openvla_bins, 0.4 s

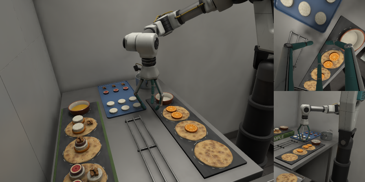R 65 68 844, 7 89 45, 96 -18 20, 54, tips 0 -33 199, 29 17 200, -29 17 199. Base. Camera 499, -7 -89 -45

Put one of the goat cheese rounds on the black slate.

84 124 147 124 76 102 79 128 128 128 128 128 128 128 128 128 128 128 128
